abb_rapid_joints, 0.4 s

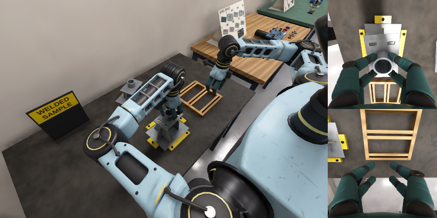R joints 74 74 -72 128 -93 96 -42, 376 -273 166, 0 -2 -100, 10 -99 2, 30, tips 19 -23 131, 19 23 132, -19 23 131, -19 -23 131. L joints 75 17 -78 100 -103 99 85, 411 -5 141, 0 0 -100, 100 8 0, 20, tips 20 19 130, 19 -18 131, -19 -14 130, -19 15 130. Torso joints 755. Base. Camera 113 303 687, 47 -43 -77, -65 -76 2
T_ROB_R: MoveAbsJ [74.0,74.2,-71.9,128.2,-92.5,96.0,-42.4], vmax, fine, tool0;
T_ROB_R: g_MoveTo 30.4;
T_ROB_R: Set_thumb [18.6,-23.2,131.5];
T_ROB_R: Set_index [18.6,23.4,131.6];
T_ROB_R: Set_middle [-18.6,23.4,131.3];
T_ROB_R: Set_ring [-18.6,-23.2,131.1];
T_ROB_L: MoveAbsJ [75.2,16.7,-78.4,100.0,-102.8,99.5,85.4], vmax, fine, tool0;
T_ROB_L: g_MoveTo 20.4;
T_ROB_L: Set_thumb [20.2,18.7,130.0];
T_ROB_L: Set_index [18.6,-17.9,130.6];
T_ROB_L: Set_middle [-18.6,-13.7,129.9];
T_ROB_L: Set_ring [-18.6,15.3,130.1];
Set_torso [754.8];
Set_base [0.0,0.0,0.0];

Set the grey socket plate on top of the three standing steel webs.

T_ROB_R: MoveAbsJ [74.0,73.9,-71.9,128.4,-92.6,96.0,-42.0], vmax, fine, tool0;
T_ROB_R: g_MoveTo 30.9;
T_ROB_R: Set_index [18.6,23.3,131.6];
T_ROB_R: Set_middle [-18.6,23.5,131.3];
T_ROB_R: Set_ring [-18.6,-23.4,131.0];
T_ROB_L: MoveAbsJ [75.3,17.2,-78.3,100.6,-102.7,99.6,85.4], vmax, fine, tool0;
T_ROB_L: g_MoveTo 5.5;
T_ROB_L: Set_thumb [19.0,2.2,123.4];
T_ROB_L: Set_index [20.6,10.1,116.5];
T_ROB_L: Set_middle [-16.6,8.3,118.8];
T_ROB_L: Set_ring [-16.6,-8.7,118.0];
Set_base [-0.1,-0.1,0.0];
